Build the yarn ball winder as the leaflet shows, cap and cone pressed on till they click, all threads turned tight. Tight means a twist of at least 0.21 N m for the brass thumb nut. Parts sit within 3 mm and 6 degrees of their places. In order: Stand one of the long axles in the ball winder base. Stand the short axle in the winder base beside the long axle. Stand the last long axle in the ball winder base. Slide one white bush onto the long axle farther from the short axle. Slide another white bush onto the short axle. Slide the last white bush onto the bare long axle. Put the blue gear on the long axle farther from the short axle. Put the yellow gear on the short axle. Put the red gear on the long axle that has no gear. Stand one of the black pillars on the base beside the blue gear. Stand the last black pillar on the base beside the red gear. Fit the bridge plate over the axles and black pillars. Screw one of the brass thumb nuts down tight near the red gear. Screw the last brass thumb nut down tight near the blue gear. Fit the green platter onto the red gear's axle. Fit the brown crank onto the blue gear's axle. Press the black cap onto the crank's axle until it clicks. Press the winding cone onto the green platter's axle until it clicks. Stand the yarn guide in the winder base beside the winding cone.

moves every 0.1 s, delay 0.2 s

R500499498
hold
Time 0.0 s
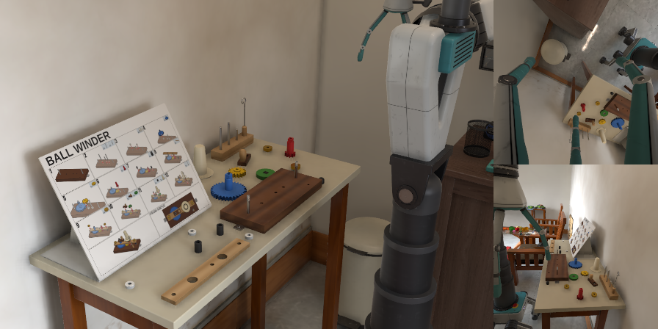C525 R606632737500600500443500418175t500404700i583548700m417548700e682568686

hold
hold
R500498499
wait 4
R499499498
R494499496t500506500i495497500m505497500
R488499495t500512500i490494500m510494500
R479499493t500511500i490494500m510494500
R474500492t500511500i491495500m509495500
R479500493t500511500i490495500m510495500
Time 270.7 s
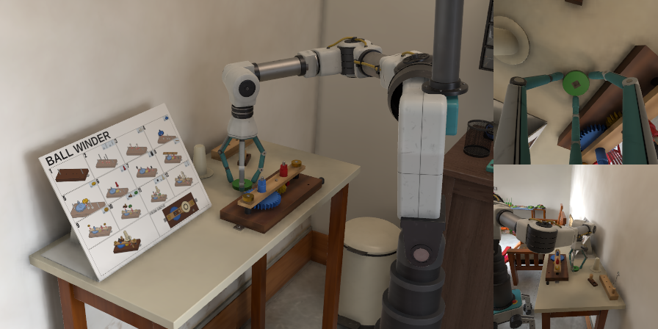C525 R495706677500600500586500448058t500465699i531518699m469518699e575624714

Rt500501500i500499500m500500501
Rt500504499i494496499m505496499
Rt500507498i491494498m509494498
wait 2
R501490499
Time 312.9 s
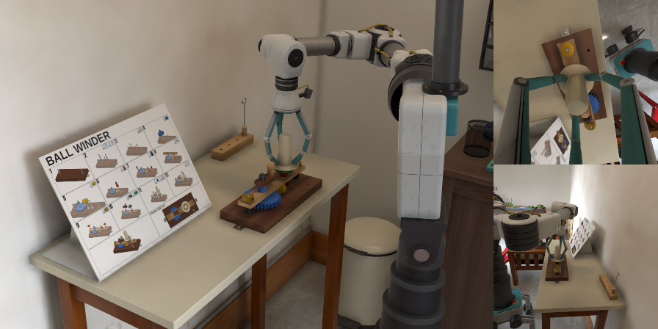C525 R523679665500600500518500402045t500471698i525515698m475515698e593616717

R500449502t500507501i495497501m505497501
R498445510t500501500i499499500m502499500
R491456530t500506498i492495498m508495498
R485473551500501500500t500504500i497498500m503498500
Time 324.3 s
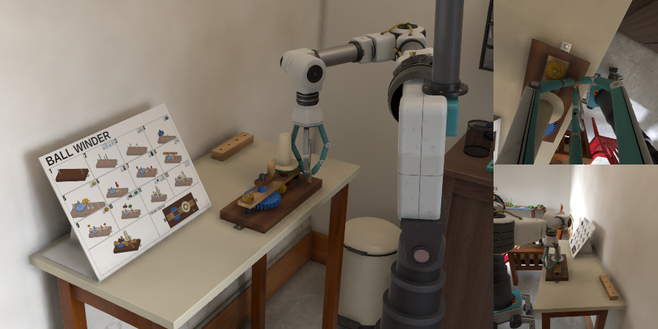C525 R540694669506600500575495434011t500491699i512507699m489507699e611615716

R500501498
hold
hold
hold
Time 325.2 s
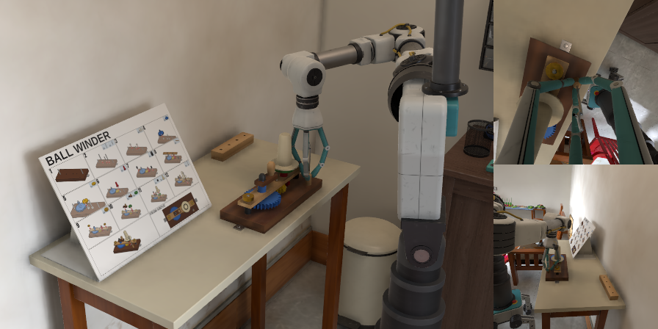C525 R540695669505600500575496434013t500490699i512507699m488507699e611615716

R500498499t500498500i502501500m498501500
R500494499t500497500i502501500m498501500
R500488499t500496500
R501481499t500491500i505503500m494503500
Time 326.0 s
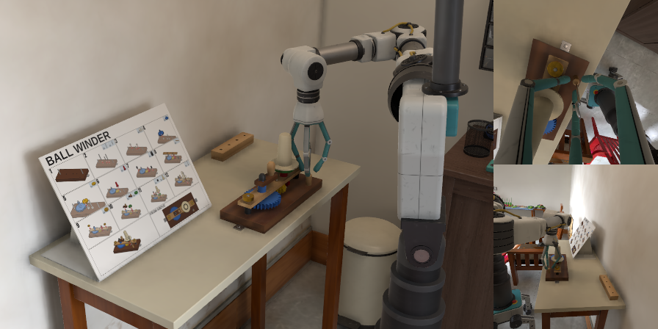C525 R541689669505600500575496434036t500476699i521512699m479512699e612614716

R500457498
R501453499
R502452498
R503452497e498493501
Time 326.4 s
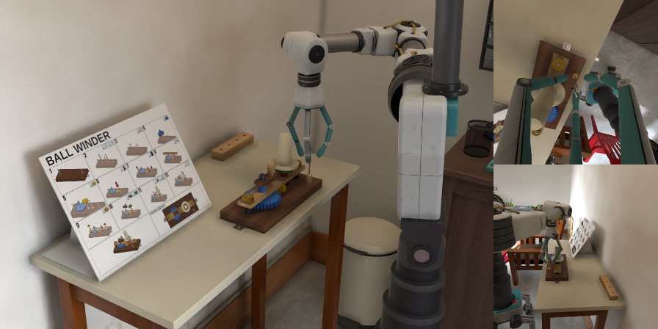C525 R540676669505600500575496434040t500474700i523513699m477513699e611612716

R505453495500499501500e499492501
R508456494500499502500e503492500
R510461492500500503500e506494500
R512467492500500503500e506495499
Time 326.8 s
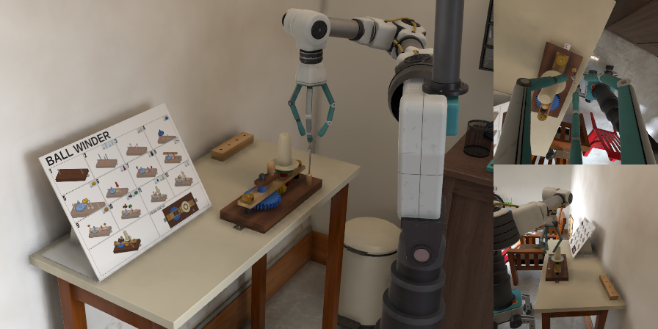C525 R541661668504600499575496434040t500474700i523513699m477513699e609610716

R512472491e507496499
R511477492501500502500e507496499
R509481493t500497500i502501500m497501500e506497499
R506486494500500501500t500491500i507504500m493504500e506498499
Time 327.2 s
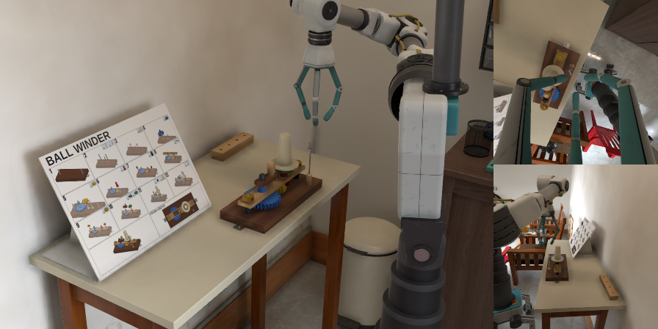C525 R545650666501600500576499435040t500474700i523513699m477513699e609609716

R505490495t500487500i511507500m488507500e506499499
Rt500485500i514508500m486508500e506499499
Rt500484500i515508500m485509500
Rt500484500i515509500m485509500
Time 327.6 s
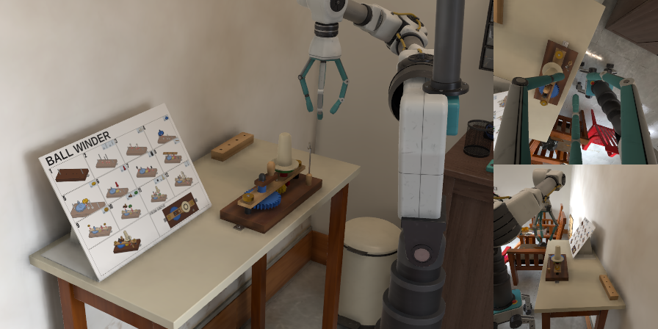C525 R547646665500600500575500434062t500462700i532519700m467519699e609608716

Rt500484500i515509500m485509500
Rt500484500i515509500m486508500
Rt500484500i515508500m486508500
Rt500484500i514508500m486508500
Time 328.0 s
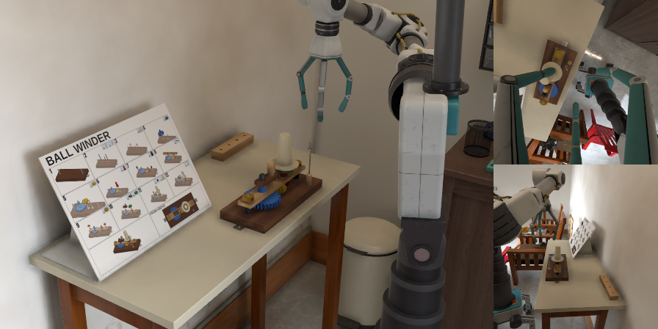C525 R547646665500600500576500434108t500440700i552530700m448530700e609608716

Rt500484500i514508500m485508500
Rt500484500i514508500m486508500
Rt500484500i514508500m486508500
hold
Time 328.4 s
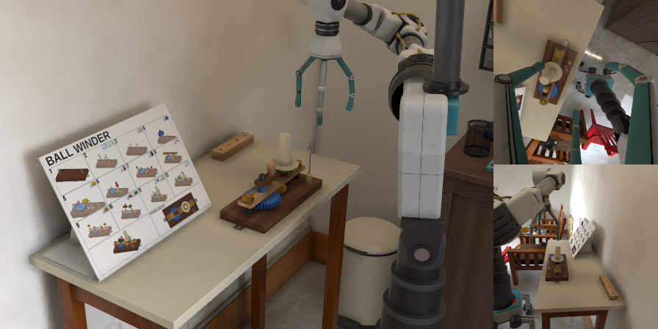C525 R547646665500600500576500434153t500417700i572541700m428541700e609608716

hold
hold
hold
hold
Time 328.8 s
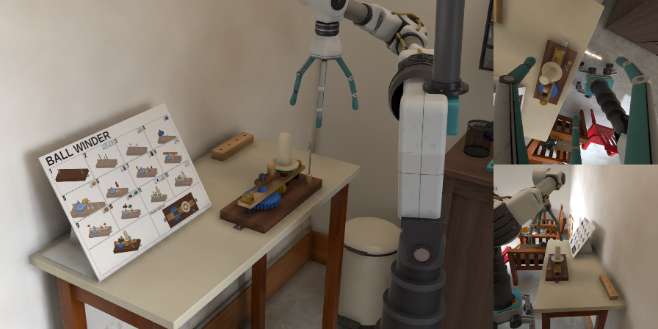C525 R547646665500600500576500434175t500404700i583548700m417548700e609608716

hold
hold
hold
hold
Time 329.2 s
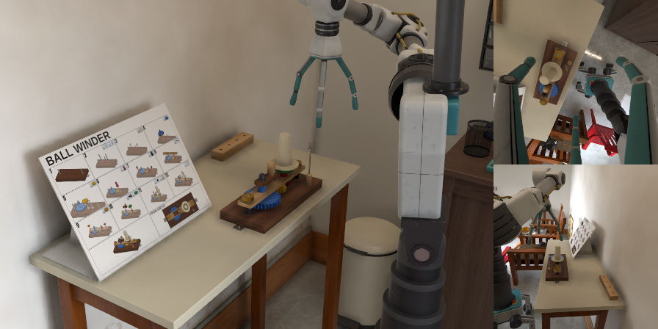C525 R547646665500600500576500434175t500404700i583548700m417548700e609608716

hold
hold
hold
hold
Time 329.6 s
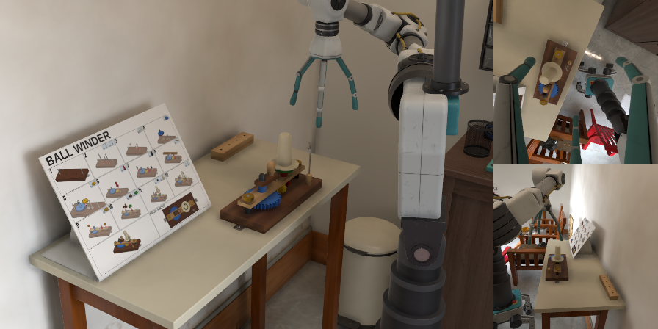C525 R547646665500600500576500434175t500404700i583548700m417548700e609608716

done
